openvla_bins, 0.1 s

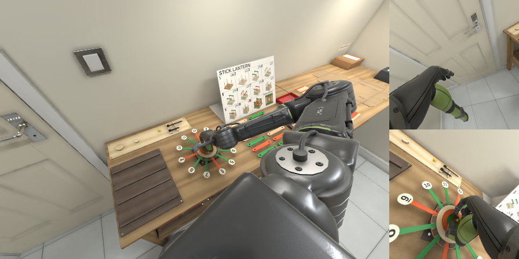R 53 90 691, -1 67 75, -37 -70 62, 9, tips 22 31 106, 20 63 108, 7 45 62, -10 43 56, -22 42 51. L -570 304 78, 0 67 74, 66 56 -51, 96, tips 15 12 123, 21 -106 124, 4 -106 125, -13 -107 122, -28 -104 102. Base. Head -41 48. Camera 607, 0 -67 -74

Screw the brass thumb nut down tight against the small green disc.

128 127 127 128 127 128 42 127 126 128 128 131 128 128 128 128 128 127 129 128 128 128 128 128 128 128 128 128 255 128 128 128 128 128 128 128 128 128 128 128 128 128 128 128 128 128 128 128 128
